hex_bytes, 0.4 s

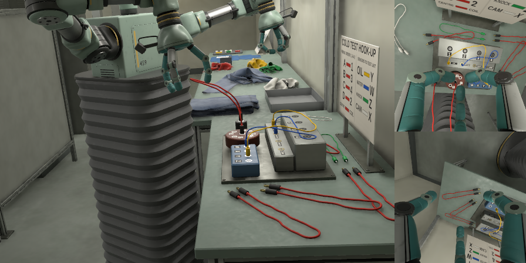R -45 196 1064, 19 97 -18, 27 13 95, 100, tips 0 -58 147, 50 29 147, -50 29 146. L 286 194 1539, 23 97 -11, 54 -22 -81, 22, tips 0 19 132, 16 -10 133, -17 -9 132. Base. Camera 561, -2 29 96, 100 8 0

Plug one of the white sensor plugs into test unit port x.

7F88107FB8068027FE4B68008008008008008008008008008117F9806800800800D8E8008008008008008008008008007EE8009A0
